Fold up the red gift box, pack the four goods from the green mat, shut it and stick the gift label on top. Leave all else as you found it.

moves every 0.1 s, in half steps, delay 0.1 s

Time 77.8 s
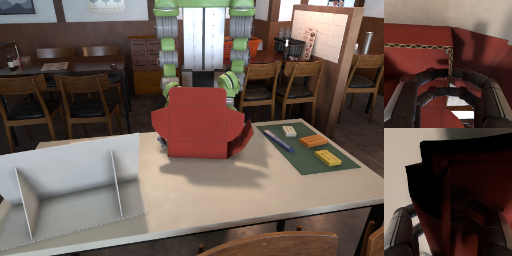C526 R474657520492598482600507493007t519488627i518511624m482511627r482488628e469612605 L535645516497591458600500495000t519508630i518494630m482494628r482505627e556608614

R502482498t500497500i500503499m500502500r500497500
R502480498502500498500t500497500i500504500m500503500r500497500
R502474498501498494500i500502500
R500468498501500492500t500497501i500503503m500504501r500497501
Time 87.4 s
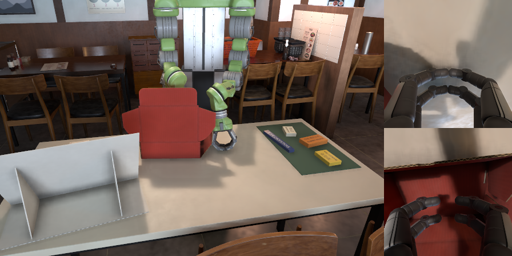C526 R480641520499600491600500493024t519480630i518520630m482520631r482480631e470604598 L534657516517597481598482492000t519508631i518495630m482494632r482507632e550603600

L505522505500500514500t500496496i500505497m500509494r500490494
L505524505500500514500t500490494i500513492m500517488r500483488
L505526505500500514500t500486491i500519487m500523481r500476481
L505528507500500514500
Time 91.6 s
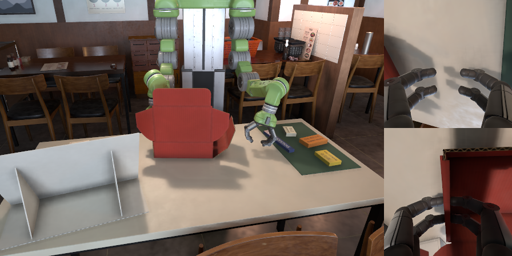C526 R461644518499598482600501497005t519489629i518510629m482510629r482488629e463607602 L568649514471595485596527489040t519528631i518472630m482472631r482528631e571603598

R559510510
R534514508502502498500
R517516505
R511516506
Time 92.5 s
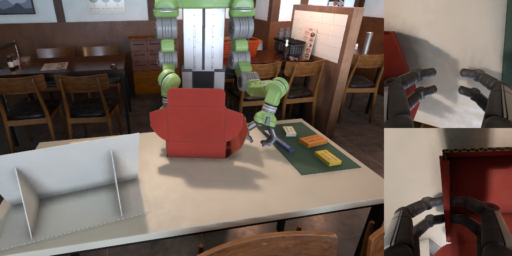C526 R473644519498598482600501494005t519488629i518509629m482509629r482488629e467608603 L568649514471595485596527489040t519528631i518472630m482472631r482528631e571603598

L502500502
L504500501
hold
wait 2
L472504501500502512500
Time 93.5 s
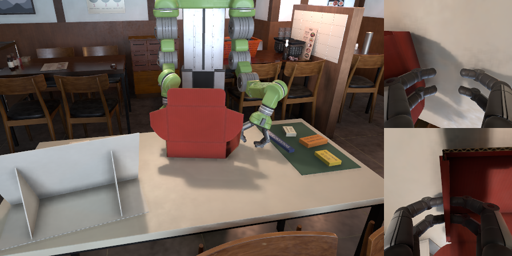C526 R473644519498598482600501494005t519488629i518509629m482509629r482488629e467608603 L558648514460591487591538487040t519528631i518472630m482472631r482528631e570604597

L414450506
L418462506
L426480506
L441504508i500497502
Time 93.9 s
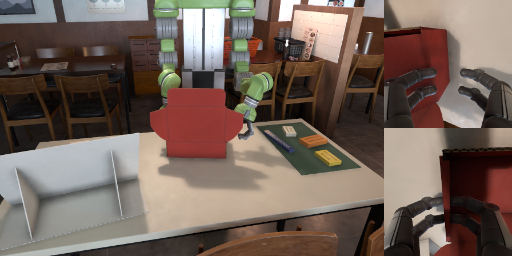C526 R473644519498598482600501494005t519488629i518509629m482509629r482488629e467608603 L540639516457589487590541487037t519528631i518475629m482472630r482528631e564603598

L449526511500502502500i500488506
L459540511i500480510m500496503
L473552509t500498500i500477513m500499502r500498500
L489558504i500479513m500501500
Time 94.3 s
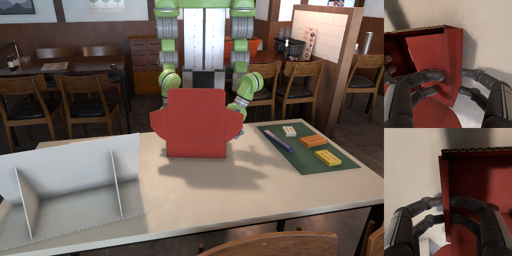C526 R473644519498598482600501494005t519488629i518509629m482509629r482488629e467608603 L531640517456589487589542485029t519528631i518483622m482473630r482528631e561605599

L500556502501498494500t500496500i500490508m500503500r500497500
L503552504499496484500t500494498i500505502m500505498r500495498
L503544504498494476500t500494498i500513496m500508499r500494498
L502522498496496474500
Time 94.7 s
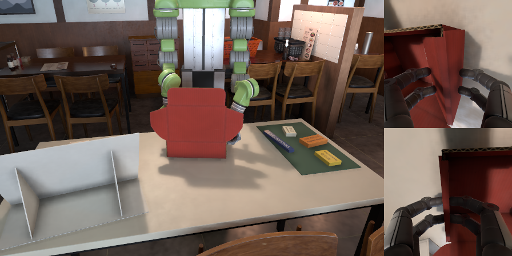C526 R473644519498598482600501494005t519488629i518509628m482509629r482488629e467608603 L530648517460591487591538487046t519526631i518464632m482472630r482526630e560607600

L502518500497496472500t500496500i500506498m500505499
L504516499498494474500m500504499r500497500
L508514501498494474500t500497500i500503500m500504499r500496499
L510512500500496476500t500496499i500504500m500505499r500495499
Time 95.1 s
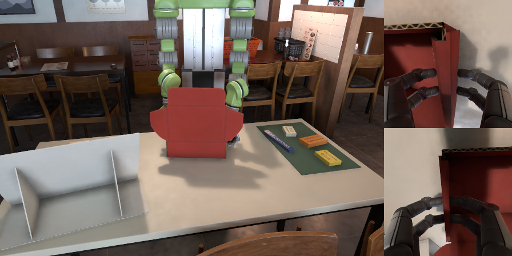C526 R473644519498598482600501494005t519488629i518509629m482509629r482488629e467608603 L530652517478596484597520490033t519522630i518474629m482477629r482523629e557607601

L510510498500496478500t500495498i500506498m500507498r500494498
L508508499499496482500t500495498i500507498m500507498r500494498
L506506499498498488500t500495499i500507498m500508498r500494498
L508506501499498492500t500495499i500507498m500509498r500493498
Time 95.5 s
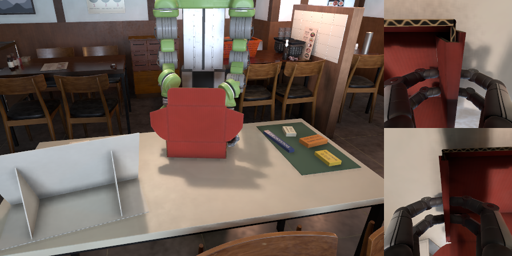C526 R473644519498598482600500494005t519488629i518509629m482509629r482488629e468608603 L532654517494598483600505492024t519518628i518478628m482480628r482518628e554606601

L510508500501500492500i500508498
L508512501500500488500t500495498i500509498m500511497r500492497
L509518503499500482500t500495497i500511497m500512496r500492496
L509524503501498480500t500494497i500511497r500490495
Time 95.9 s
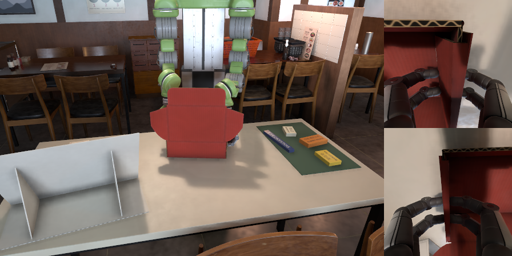C526 R473644519499598482600500494005t519488629i518509629m482509629r482488629e468608603 L532653517500598482600499493023t519516629i518478628m482480628r482517629e553606601

L509528505500500478500t500493496m500512496r500489494
L511532506500500478500i500512498m500512497
L512536508501500480500t500491495i500512498m500513497r500487493
L514540508503502491500
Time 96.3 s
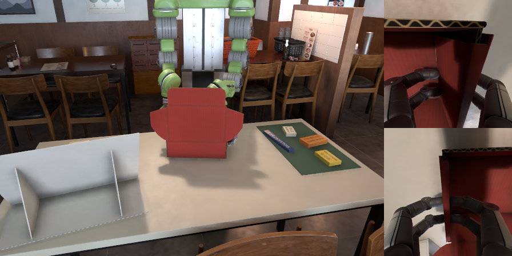C526 R473644519499598482600500494005t519488629i518509629m482509629r482488629e468608603 L532654517511597481599487493023t519517629i518478625m482482626r482519629e550605600

L514542508503502504500i500513499m500513498r500484492
L515546508502502510500t500489495m500513498r500484492
L515548508502502512500t500489495i500513499m500514498r500483492
L515552508504502513500
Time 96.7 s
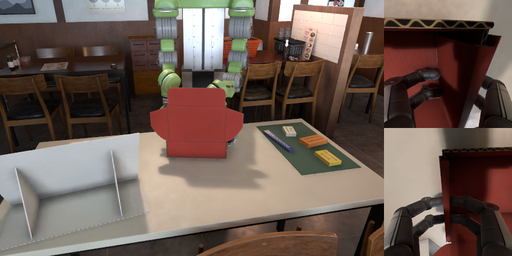C526 R473644519499598482600500494005t519488629i518509629m482509629r482488629e468608602 L532654516511597479599488494022t519518628i518480623m482483624r482519628e550606601

L515554508504502511500t500489495i500514499m500515497r500483492
L514554508503500508500
L512552508504500501500t499488494i500515498m500516496r500483492
L512552508
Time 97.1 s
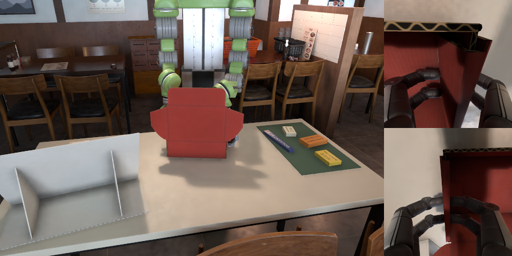C526 R473644520499598482600500494005t519488629i518509629m482509629r482488629e468608603 L532655516501598478600497493021t519517628i518480623m482482624r482518627e553607602

hold
Lt500491497m500513497
hold
L501524506
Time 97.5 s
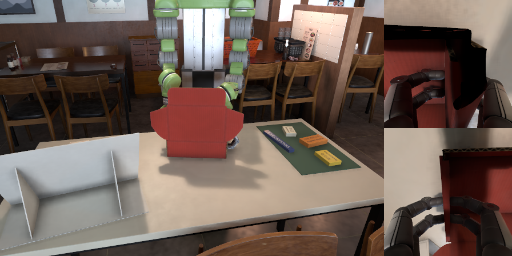C526 R473644520498598482600500494005t519488629i518509629m482509629r482488629e468608603 L534658517502598480600497494009t518513626i518488623m482488624r482513625e553608602

L499518506503502504500
L499510506503502506500
L497500505501500508500t501488495i500510497m500514495r500484493
L495494505501500508500
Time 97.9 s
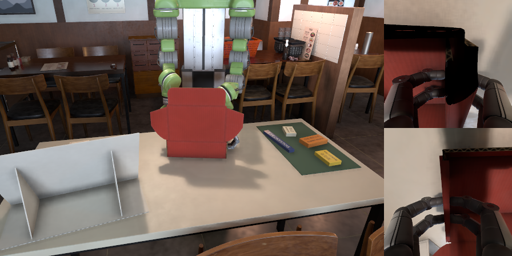C526 R473644520498598482600500494005t519488629i518509629m482509629r482488629e468608603 L534658517500598480600498493006t518512627i518490624m482490624r482512625e553608602

L496494503502500510500i500511495
L498496502502500510500m500515491r500484491
L500496500500500510500i500512492
L500494500500500510500t499489493r500484490
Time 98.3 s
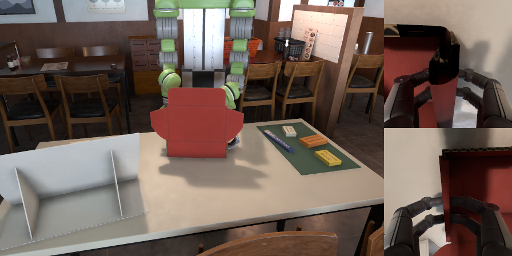C526 R473644520498598482600500494005t519488629i518509629m482509629r482488629e468608603 L534657517495598481600504493005t519511628i518490626m482490627r482511627e555608603

hold
hold
L498500500
L498508500499500496500m500516489
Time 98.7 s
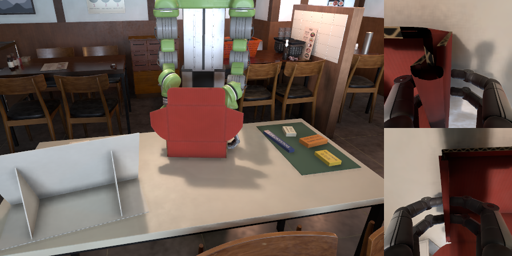C526 R473644520499598482600500494005t519488629i518509629m482509629r482488629e467608603 L534657517491598481599508493005t518511629i518489627m482490627r482511627e555609603

L498516502498500488500
L499522504497500484500
L501532504497500484500
L501540506500500486500
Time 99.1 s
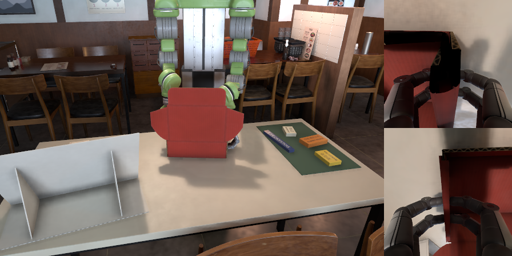C526 R473644520498598482600500494005t519488629i518509629m482509629r482488629e468608603 L534657517498598479600501493005t518510628i518489626m482490627r482511627e554609604

L501548508500500486500i500511495m500515492r500484491
L501552508500502490500
L504556510499502496500
hold
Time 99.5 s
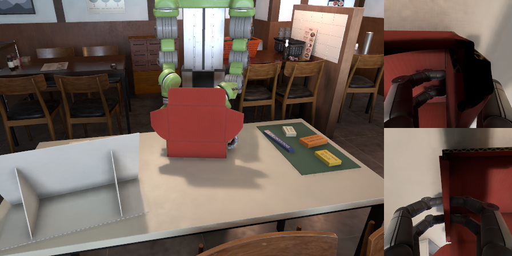C526 R473644520498598482600501494005t519488629i518509629m482509629r482488629e468608603 L534658517505597476600493494006t518511628i518489623m482490626r482512627e553609604

L504554510
L503538506505502495500
L503522504508502497500t500492496i500508498m500511495r500487493
L502514502508502497500t500497498i500503499m500504498r500495498
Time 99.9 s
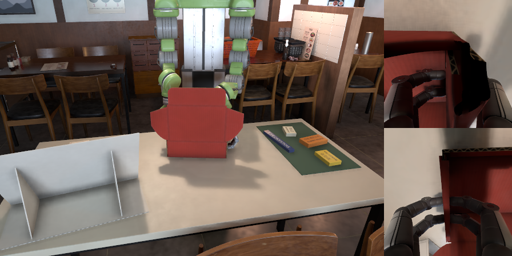C526 R473644520498598482600500494005t519488629i518509629m482509629r482488629e468608603 L534658517504597476600495494006t518511628i518489623m482490626r482512627e553609604

L500508500507502495500t500501499i500499499m500501500r500500501
L498500500506500497500t500502500m500499501r500501501
L498494500504500499500t500502500i500498499m500498500r500502500
L499486496t500502500i500497500m500497500r500502499
